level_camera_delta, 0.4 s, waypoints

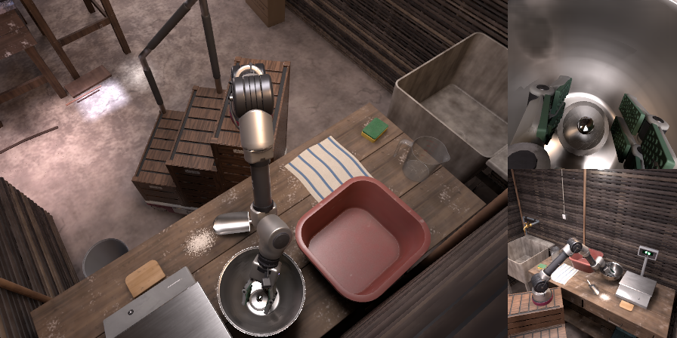R -45 1184 228, -23 76 -61, -93 0 37, 60. Camera 1233, -4 86 51, 100 5 0

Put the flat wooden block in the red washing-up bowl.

R499442511499502501542
